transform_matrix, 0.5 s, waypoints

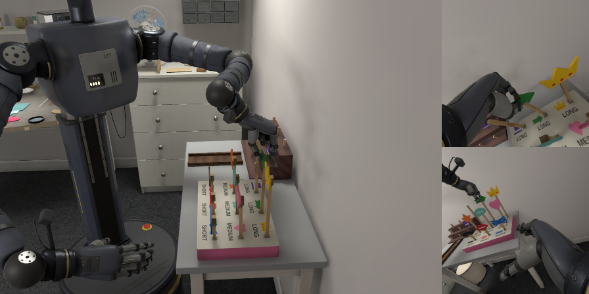R 545 -212 126, -39 80 -46, 88 47 8, 96, tips 15 -12 123, 21 106 124, 4 106 125, -13 107 122, -28 104 102. L 626 200 238, 7 9 -99, -68 -72 -11, 4, tips 15 -34 124, 16 -60 125, 7 -45 62, -10 -43 56, -22 -42 51. Base. Camera 1164 -497 719, -64 62 -46, 70 71 -1
right matrix: -0.283 0.877 -0.389 0.545 0.372 0.474 0.798 -0.212 0.884 0.082 -0.460 0.126; gripper: 0.096; thumb: 0.015 -0.012 0.123; index: 0.021 0.106 0.124; middle: 0.004 0.106 0.125; ring: -0.013 0.107 0.122; little: -0.028 0.104 0.102
left matrix: 0.729 -0.681 0.071 0.626 -0.685 -0.723 0.090 0.200 -0.010 -0.114 -0.993 0.238; gripper: 0.004; thumb: 0.015 -0.034 0.124; index: 0.016 -0.060 0.125; middle: 0.007 -0.045 0.062; ring: -0.010 -0.043 0.056; little: -0.022 -0.042 0.051
base: 0.000 0.000 0.000

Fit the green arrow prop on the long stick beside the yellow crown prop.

right matrix: -0.283 0.877 -0.389 0.545 0.372 0.474 0.798 -0.212 0.884 0.081 -0.460 0.125
left matrix: 0.728 -0.682 0.064 0.624 -0.685 -0.723 0.087 0.198 -0.013 -0.107 -0.994 0.229; gripper: 0.000; thumb: 0.017 -0.049 0.119; index: 0.018 -0.047 0.121; little: -0.022 -0.041 0.051
